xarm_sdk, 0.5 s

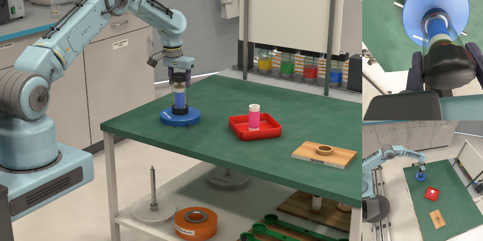R 724 56 136, 0 0 -100, 8 -100 0, 53. Base. Camera -799 -1170 762, 73 57 -37, 61 -79 -2
arm.set_servo_cartesian([724.4, 56.0, 136.1, -179.9, 0.1, 4.8])
arm.set_gripper_position(632)
base.move(0.0, 0.0, 0.0)

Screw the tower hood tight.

arm.set_servo_cartesian([747.0, 41.6, 135.9, -179.9, 0.1, -62.0])
arm.set_gripper_position(517)
base.move(0.0, -0.1, 0.0)
